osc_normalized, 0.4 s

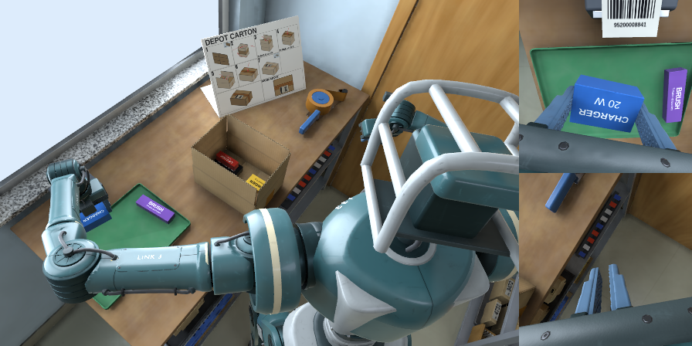R 487 -208 220, 39 -2 -92, -2 -100 2, 12. L 345 628 131, 0 0 -100, 49 -87 0, 75. Base. Camera -160 312 1038, 55 -16 -82, -15 -98 9

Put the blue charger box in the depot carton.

[0.000, 0.000, 0.000, 0.000, 0.000, 0.000, 0.78, 0.253, -0.567, 0.283, 0.006, -0.003, -0.570, -0.22, 0.000, 0.000, 0.000]
